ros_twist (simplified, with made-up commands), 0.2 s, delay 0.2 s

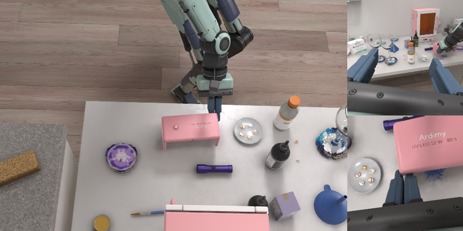R 343 -417 63, 46 -39 -80, -65 -76 -1, 7. L 293 72 288, 57 -82 -7, -81 -54 -24, 94. Camera 625 -936 1199, -29 34 -89, 72 69 4

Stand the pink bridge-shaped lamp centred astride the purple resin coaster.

right_twist: {linear: {x: -0.004, y: -0.002, z: 0.000}, angular: {x: 0.00, y: 0.00, z: 0.00}}
right_gripper: {position: 0.000}
left_twist: {linear: {x: 0.000, y: 0.000, z: 0.000}, angular: {x: 0.00, y: 0.00, z: 0.00}}
left_gripper: {position: 0.094}
